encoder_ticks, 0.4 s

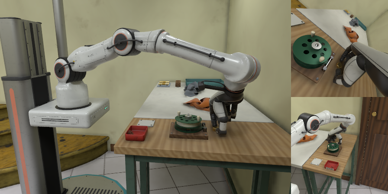R joints 21 65 43 -1 109 -155, 724 -129 -3, 0 1 -100, -7 100 1, 19, tips 24 38 154, 24 95 155, 9 62 106, -14 57 94, -31 55 85. Torso joints 443. Base. Camera 564 -911 310, -15 96 -22, 99 15 -2
2284,2788,2535,2031,3288,281,19,24,38,154,24,95,155,9,62,106,-14,57,94,-31,55,85,443,0,0,2048

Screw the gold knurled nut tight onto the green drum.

2285,2796,2526,2027,3295,274,11,25,44,154,24,91,156,9,62,106,-14,57,93,-30,56,85,443,0,0,2048
